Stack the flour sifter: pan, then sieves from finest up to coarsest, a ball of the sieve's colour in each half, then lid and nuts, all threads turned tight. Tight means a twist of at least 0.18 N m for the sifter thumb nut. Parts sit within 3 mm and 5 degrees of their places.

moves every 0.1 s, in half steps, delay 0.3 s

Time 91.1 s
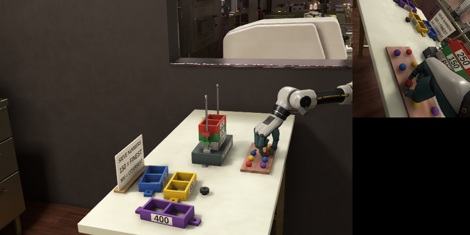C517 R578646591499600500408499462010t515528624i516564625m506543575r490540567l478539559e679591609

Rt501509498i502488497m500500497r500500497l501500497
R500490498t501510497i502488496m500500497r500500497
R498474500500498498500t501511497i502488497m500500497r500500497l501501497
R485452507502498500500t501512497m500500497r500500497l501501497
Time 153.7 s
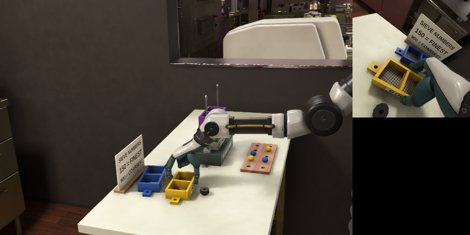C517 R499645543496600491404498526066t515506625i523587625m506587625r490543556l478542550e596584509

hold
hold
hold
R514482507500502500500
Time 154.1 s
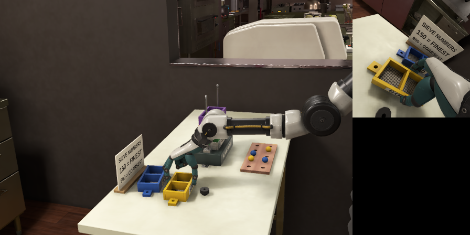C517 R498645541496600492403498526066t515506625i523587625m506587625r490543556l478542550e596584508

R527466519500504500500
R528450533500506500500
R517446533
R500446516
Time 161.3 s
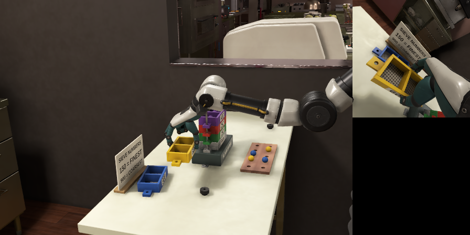C517 R501616560504599513403500526066t515504625i524586625m507586625r490541558l479540552e593580514

R506404562500502500500r499502499l500501499
R508406564500504500500
R515410566
R523416569500504500500
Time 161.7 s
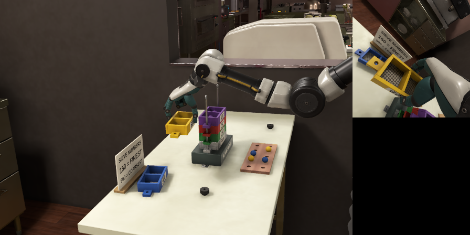C517 R501597573504599514404500528066t515504625i524586625m507586625r490542556l478542551e589572524

R536424572
R549434575500502500500
R562450576500504500500
R574466576
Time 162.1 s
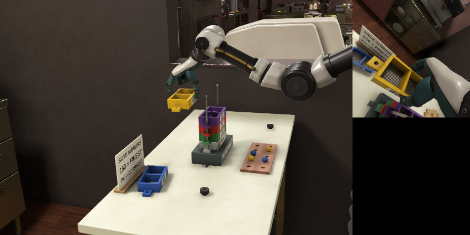C517 R505581587504599513405500530066t515504625i524586625m507586625r490543556l478542551e588563534

R581484570
R584498564500502500500
R573508552
R550514534500502500500
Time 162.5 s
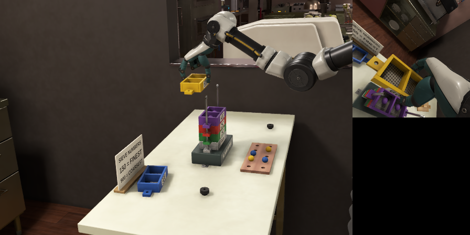C517 R519575603505599513405500531066t515504625i524586625m507586625r490543556l478542551e596561546

R528512516
R511504504
hold
hold
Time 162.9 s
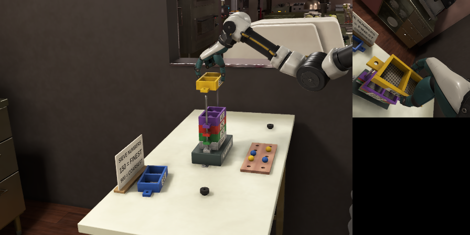C517 R530578612505599513405500533066t515504625i524586625m507586625r490543556l478542551e607563553

hold
R503496497
R504500499
R502504500498500500500
R500506498496502501500
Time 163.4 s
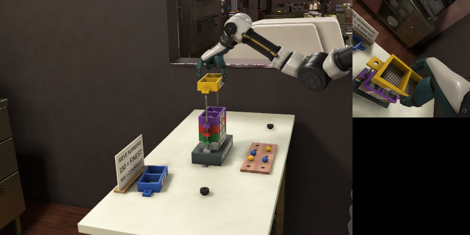C517 R530578612505599513405500533066t515504625i524586625m507586625r490543556l478542551e607563554

R500506498
R500508498498500502500
R502508498
R503508497
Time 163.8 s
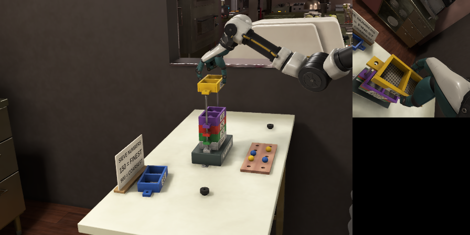C517 R530580612505599512406501533066t515504625i524586625m507586625r490543556l478542551e607563554

R503508497
R502508498
R502506498
R502506498
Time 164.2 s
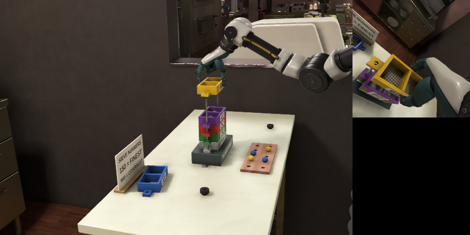C517 R530582612504599511406500533066t515504625i524586625m507586625r490543556l478542551e609564554

R502506498
R501508496t503534495m499484497
R501508496
R501506496
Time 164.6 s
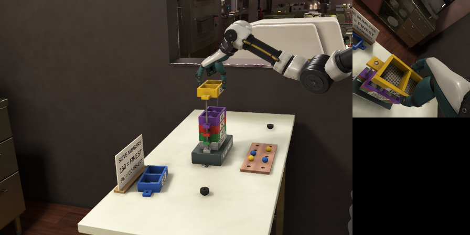C517 R530585612504599511406500533066t515504625i524586625m507586625r490543556l478542551e609565553

R502500498
hold
hold
R502518498
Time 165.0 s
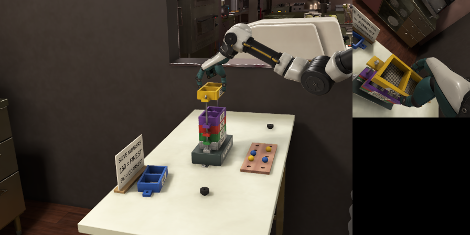C517 R530587612504599511406500533066t515504624i524586625m506586625r490543556l478542551e609566553

R502542498
R503564495
R502564498
R502550498
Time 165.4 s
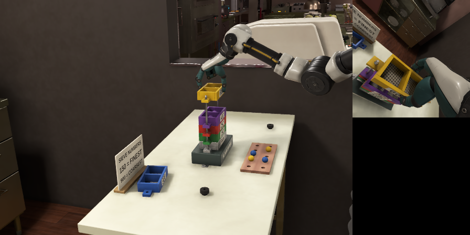C517 R530590612504599511406500533066t515504624i524586625m506586625r490543556l478542551e610567552

R502526498
R503508497
hold
hold
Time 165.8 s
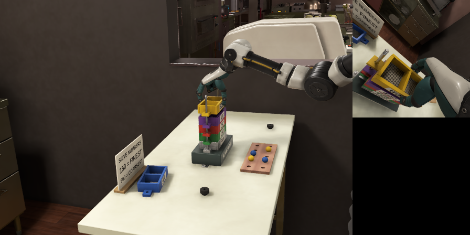C517 R530602612504599511406500533066t516504624i524586625m506586625r490543556l478542551e611571551

Rt502526498i499487499m500488498
Rt500509500i500496500m500496500
Rt500499500i500501500m500501500
Rt500497500i500503500m500503500
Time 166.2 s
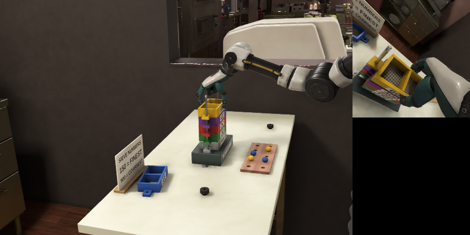C517 R530603612504599511406500533066t516504624i524586625m506586625r490543556l478542551e612571550

Rt500496500i500505500m500505500
R501496496t500490500i500513500m500513500r500498504l501498503
Rt499493500i500510500m500510500l501497505
Rt499497500r500498507l501498506
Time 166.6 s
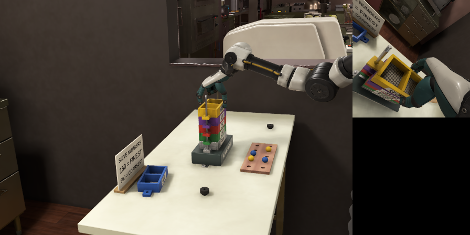C517 R530603612504599511406500533072t516501624i524588625m506588625r490543556l478542551e612571550

R502494498m500501500r500500504
R502476498t500501500r500500502l500500504
R503458497r500500502l500500502
R509448496500502500500r500500502l500500502
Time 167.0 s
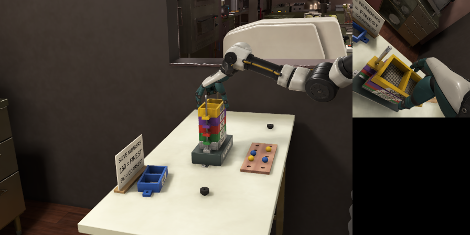C517 R530603612504599511406500533090t515494625i524599625m506599625r490541561l479539556e612571550

R523452493498504500500r500500502
R553460490498510500500r500500502
R585470485498518502500i500499500
R604486481497526503500r500499501
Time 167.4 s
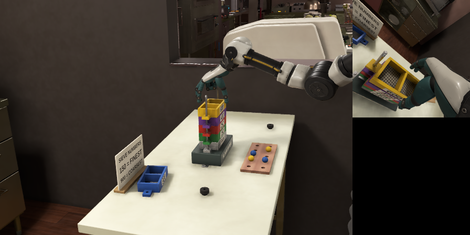C517 R531596612504599511406500534089t515495625i524599625m506599625r490541564l478539559e613569552

R610504480495530503500
R602532482495534503500
R591558484495536503500
R575580486495536503500
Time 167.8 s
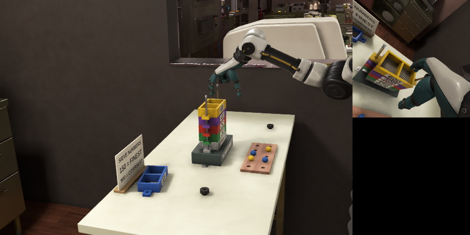C517 R550592609503600509413499549088t515495625i524598625m506599625r490540566l478539559e639570561

R563592488495538503500
R557600488495538503500
R555602488495536503500
R557600488495532503500
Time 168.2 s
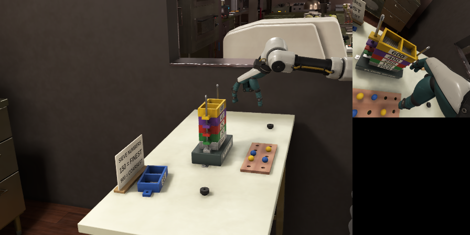C517 R565604607503600505426498567088t515495625i524598625m506599625r490540566l478539559e660566564

R557594488497530503500
R546578488498522502500
R531556491498514500500
R515528495500506500500
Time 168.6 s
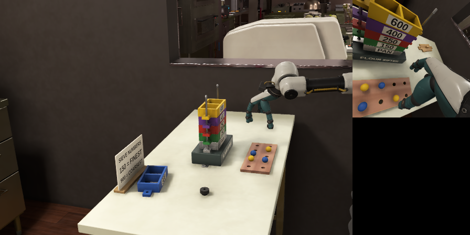C517 R576625605501600501444500583088t515495625i524598625m506599625r490540566l478539559e668574556

hold
hold
hold
hold
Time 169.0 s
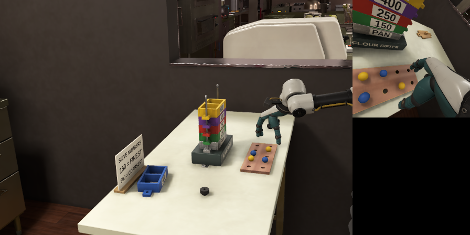C517 R582635603500600500452500588088t515495625i524598625m506599625r490540566l478539559e669577552

hold
R498498498
hold
R498498498
R498496498
hold
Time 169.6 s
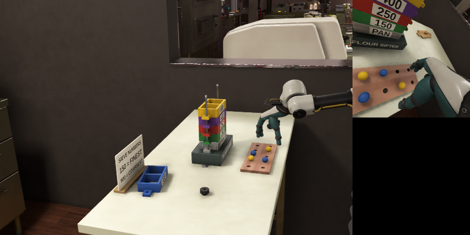C517 R582636603500600500452500587088t515495625i524598625m506599625r490540566l478539559e669578552

hold
Ri499501500m500499500
Rt500499500i497503500m499489500
Rt500496499i495505499m498463486
Rt500494499i493506499m499449463
Rt500494499i494504499m501460454
Ri496503499m501482467
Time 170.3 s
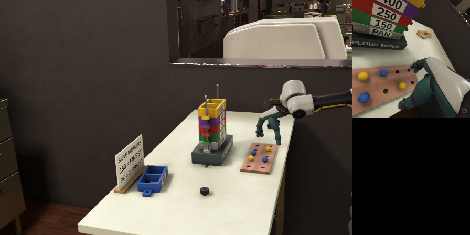C517 R582636603500600500452500587084t515494624i521601625m505584624r490540566l478539559e669578551

hold
Rm500499494
Rm500500496
R500502498t500515502i500490502
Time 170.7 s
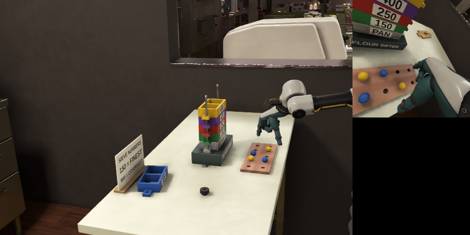C517 R582636603500600500452500587072t515488623i515606624m506544579r490540566l478539559e669578551

R500510498t500517502i500488502
R500518498t500514501i500488501
R500522498t500509500i500489500
R500524498t500509500i500489500
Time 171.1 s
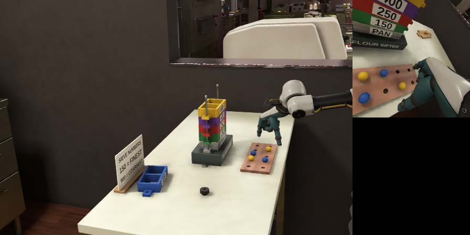C517 R582637603500600500451500587056t515499625i515597626m506544575r490540566l478539559e669579551

R500524498t500511500i500489500
R500522498t500510500i500489500
R500520498t500509500i500489500
R500516498t500508500i500495500
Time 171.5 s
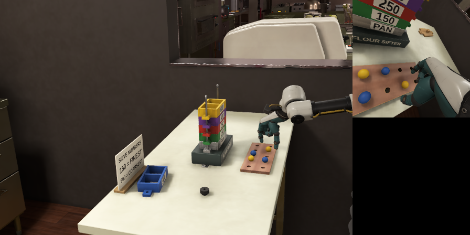C517 R582642603500600500451500587037t515511625i515583626m506544575r490540566l478539559e667582548

Rt500502500i500494500
R500500498500500500500t500503500
Rt500506498i500491498m500500499
Rt500502500i500499500
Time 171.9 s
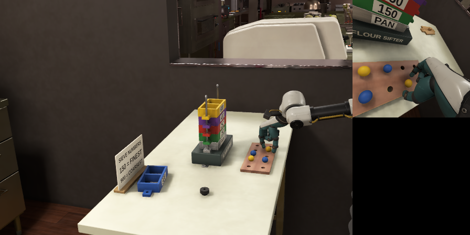C517 R582646603500600500452500587023t515521625i515574626m506544575r490540566l478539559e665584545

Rt500505500i500496500
Rm500500501
Rt500505500i500495500
Rt500505500i500495500
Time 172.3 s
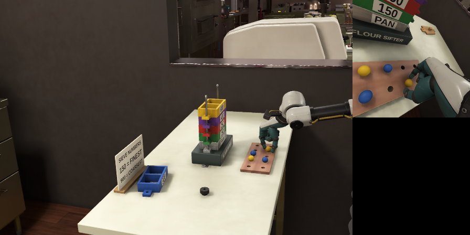C517 R582646603500600500452500587018t515524625i516570625m506544574r490540566l478539559e665584545

Rt500505500i500495500
Rt500505500i500495500
Rt500502499i500498499
Rt500506498i500494498m500500499r500500499l501500499
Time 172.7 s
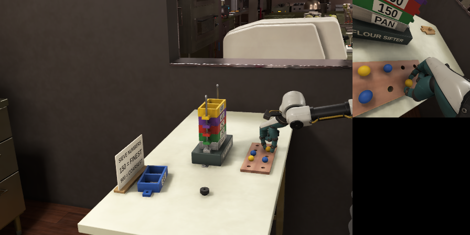C517 R582646603500600500452500587009t515530625i516565626m506544575r490540566l478539559e665584545

Rt501510497i501490497m500500497r500500497l501500497
Rt501512497i501489497
R500496498i502489497m500500497r500500497
R498482498t501512497m500500497r500500497l501500498
R496466501500496500500m500500497l501501498
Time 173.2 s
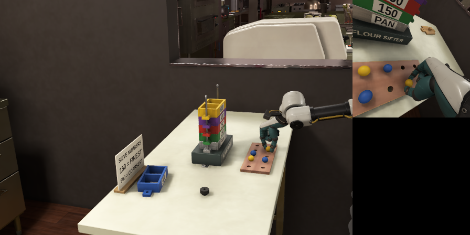C517 R582646603500600500452500587008t515531624i515563625m506544572r490540563l479540557e666584545

R487444505502486500500m500500497r500500497l500501498
R477428507504474499500m500500497r500501497l500500498
R468416511504466499500
R464418514503462497500m500500497r500501497l500501498
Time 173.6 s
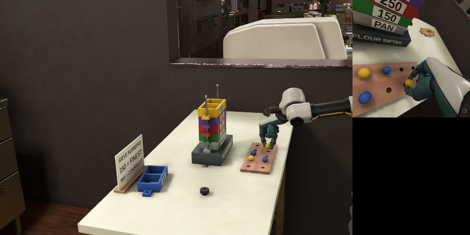C517 R581640604500600501448500586008t515531624i516563625m506544569r490540560l479540555e667581549

R465424516503460497500
R467428516504460499500m500500497r500501498l500501498
R467432516504460499500
R466436514504460499500
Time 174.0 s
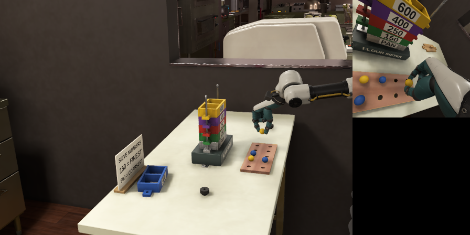C517 R574624607501600504428498570008t515531624i516563625m506544566r490541557l478541552e667569560

R466440514504462499500m500501499r499502499
R466442514504462499500
R465442516504460499500
R465444516506460499500
